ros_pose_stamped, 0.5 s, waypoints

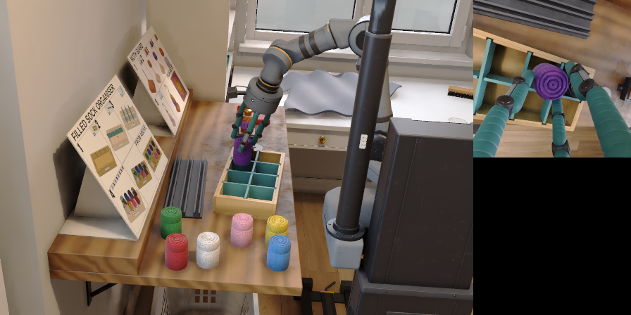R 349 419 138, 20 28 -94, 53 78 34, 57. Base. Camera -1170 422 839, 90 1 -45, 4 -100 6
pose: {position: {x: 0.3494, y: 0.4188, z: 0.1381}, orientation: {x: 0.292, y: 0.941, z: 0.164, w: 0.055}}
gripper: {position: 0.0566}
base: {forward: 0.0000, left: 0.0000, turn_left: 0.000}

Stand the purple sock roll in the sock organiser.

pose: {position: {x: 0.3487, y: 0.4184, z: 0.0866}, orientation: {x: 0.292, y: 0.941, z: 0.165, w: 0.054}}
gripper: {position: 0.0482}
base: {forward: -0.0002, left: 0.0000, turn_left: 0.000}
